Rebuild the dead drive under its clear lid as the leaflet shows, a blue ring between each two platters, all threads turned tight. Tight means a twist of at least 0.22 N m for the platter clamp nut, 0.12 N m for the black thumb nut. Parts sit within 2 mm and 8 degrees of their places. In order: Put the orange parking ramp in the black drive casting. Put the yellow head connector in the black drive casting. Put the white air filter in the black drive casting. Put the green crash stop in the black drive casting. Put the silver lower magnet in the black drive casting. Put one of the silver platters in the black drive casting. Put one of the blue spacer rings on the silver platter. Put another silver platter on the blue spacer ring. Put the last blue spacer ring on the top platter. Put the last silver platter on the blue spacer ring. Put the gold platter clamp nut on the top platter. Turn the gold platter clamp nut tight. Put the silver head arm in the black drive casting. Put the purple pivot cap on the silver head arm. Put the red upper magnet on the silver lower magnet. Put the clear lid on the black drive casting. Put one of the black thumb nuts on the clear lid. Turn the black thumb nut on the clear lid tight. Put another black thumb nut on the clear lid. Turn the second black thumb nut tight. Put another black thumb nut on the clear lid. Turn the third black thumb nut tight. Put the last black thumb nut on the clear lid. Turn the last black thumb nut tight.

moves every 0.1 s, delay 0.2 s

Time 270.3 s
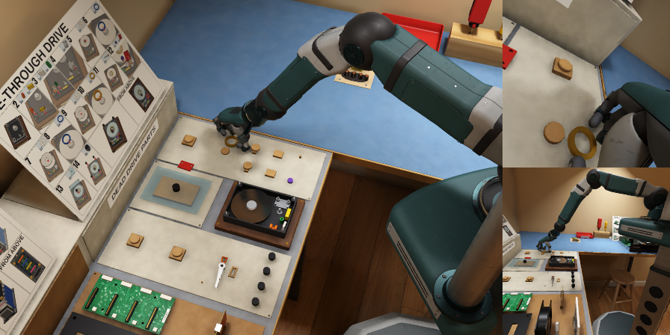C552 R483790497496600497430500572027t517518606i516575607m506544575e547666447

hold
Rt500504500
Rt500503500i500495500
hold
Rt500498500i500500501
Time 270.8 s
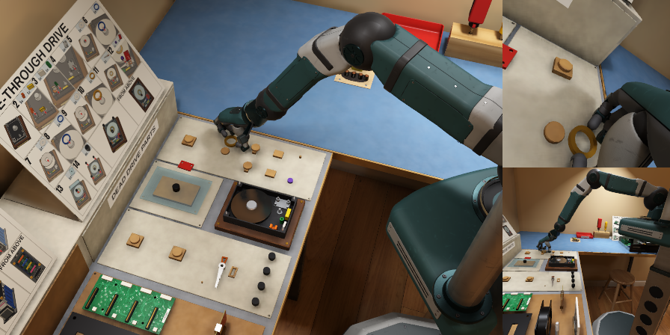C552 R484790497496600497430500572020t516522606i517570607m506544575e547666447

Rt500499499i500499499m500500499
Rt500502499i500497498m500500497
R501499500
R501494499t501504500i501496499m500500497
R501489497m500500497
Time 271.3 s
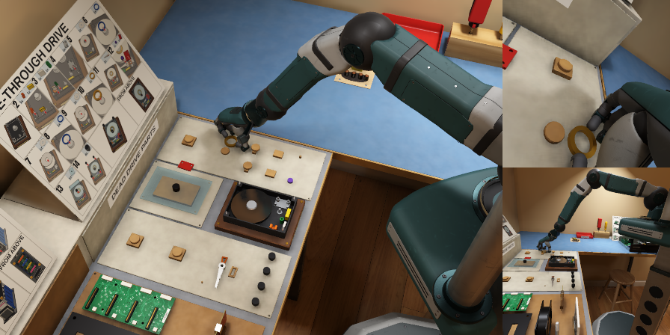C552 R484790497496600497430500572019t516522606i517568607m506544573e547666447

R501487494t500503499i500496499m500500497
R502486490500499500500t500504499i501495499m500500497
R504483479500498500500m500500497
R507479467500496500500
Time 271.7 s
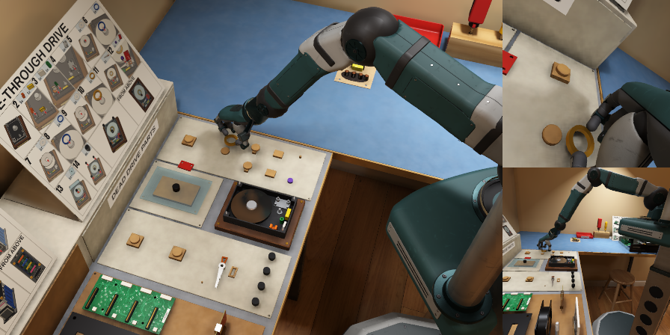C552 R484786495496600496430500571018t517523607i517568607m506544569e547661445

R510479454500495500500m500500497
R512483445499493499500
R513490440499492499500m500500497
R513495438499492499500
